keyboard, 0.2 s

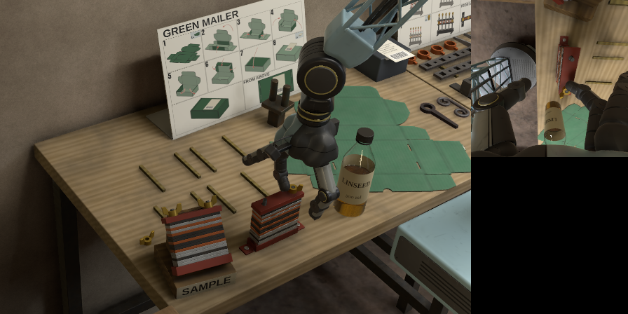R 195 892 1088, 0 100 0, -59 0 80, 66, tips 0 -48 175, 30 124 157, 0 42 177, -30 125 157. Base. Camera 1030, 5 60 80, 100 -8 0

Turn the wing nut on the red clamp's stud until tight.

> d12 w17 z2 middle 0 1 0
